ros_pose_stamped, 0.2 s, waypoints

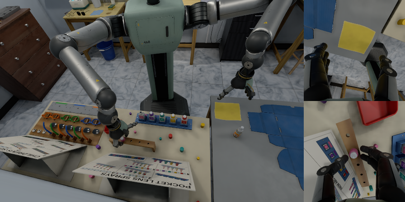R 611 -203 850, 0 0 -100, -91 42 0, 29, tips 0 -24 145, 23 23 146, 0 23 146, -23 101 131. L 419 393 890, -1 0 -100, 4 -100 0, 126, tips 0 76 145, 23 -74 147, 0 -74 147, -23 -74 147. Base. Camera 916 24 1557, -60 -9 -79, 1 99 -12
right_pose: {position: {x: 0.6107, y: -0.2031, z: 0.8503}, orientation: {x: 0.540, y: -0.842, z: 0.001, w: 0.001}}
right_gripper: {position: 0.0293}
right_thumb: {thumb_x: 0.0000, thumb_y: -0.0244, thumb_z: 0.1445}
right_index: {index_x: 0.0230, index_y: 0.0230, index_z: 0.1461}
right_middle: {middle_x: 0.0000, middle_y: 0.0226, middle_z: 0.1462}
right_ring: {ring_x: -0.0230, ring_y: 0.1007, ring_z: 0.1309}
left_pose: {position: {x: 0.4186, y: 0.3926, z: 0.8902}, orientation: {x: -1.000, y: -0.022, z: 0.003, w: 0.002}}
left_gripper: {position: 0.1261}
left_thumb: {thumb_x: 0.0000, thumb_y: 0.0757, thumb_z: 0.1449}
left_index: {index_x: 0.0230, index_y: -0.0740, index_z: 0.1466}
left_middle: {middle_x: 0.0000, middle_y: -0.0740, middle_z: 0.1466}
left_ring: {ring_x: -0.0230, ring_y: -0.0740, ring_z: 0.1465}
base: {forward: 0.0000, left: 0.0000, turn_left: 0.000}

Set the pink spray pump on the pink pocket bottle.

right_pose: {position: {x: 0.6104, y: -0.2029, z: 0.8496}, orientation: {x: 0.540, y: -0.842, z: 0.001, w: 0.001}}
right_gripper: {position: 0.0297}
right_thumb: {thumb_x: 0.0000, thumb_y: -0.0240, thumb_z: 0.1445}
right_index: {index_x: 0.0230, index_y: 0.0231, index_z: 0.1461}
right_middle: {middle_x: 0.0000, middle_y: 0.0225, middle_z: 0.1461}
right_ring: {ring_x: -0.0230, ring_y: 0.1031, ring_z: 0.1286}
left_pose: {position: {x: 0.4184, y: 0.3928, z: 0.8899}, orientation: {x: -1.000, y: -0.022, z: 0.003, w: 0.002}}
base: {forward: -0.0001, left: -0.0001, turn_left: 0.000}
